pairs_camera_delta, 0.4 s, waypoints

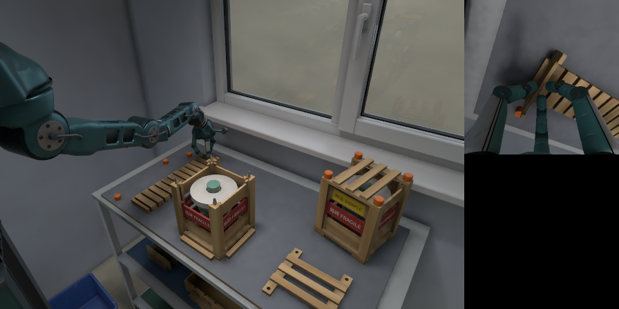R -115 -1 1340, 4 85 53, -63 43 -65, 18, tips 0 -17 153, 15 9 153, -15 9 153. Base. Camera 775, -4 -85 -53

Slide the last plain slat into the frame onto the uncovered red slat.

position x=+1 y=+9 z=+6 rotation rx=+0.2 ry=+0.6 rz=+0.3 grip=-17 thumb thumb_x=+0 thumb_y=+9 thumb_z=-3 index index_x=-11 index_y=-6 index_z=-4 middle middle_x=+11 middle_y=-7 middle_z=-4 | base forward=+0 left=+0 turn_left=-0.1
